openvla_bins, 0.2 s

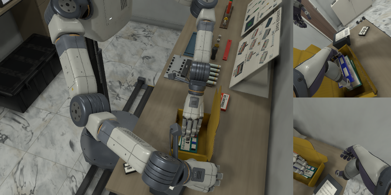R 159 207 794, 12 19 98, 98 16 -15, 50, tips 15 15 124, 21 79 125, 4 79 125, -12 80 122, -27 82 109. L 162 106 1087, 0 67 74, 22 -72 65, 96, tips 15 16 122, 21 -102 125, 4 -100 126, -13 -99 122, -27 -96 107. Base. Camera 986, 0 -67 -74

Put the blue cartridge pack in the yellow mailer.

128 128 128 128 128 128 133 128 128 128 128 128 128 128 128 128 128 128 128 128 128 128 128 131 126 128 128 128 231 128 128 128 128 128 128 128 128 128 128 128 128 128 128 128 128 128 128
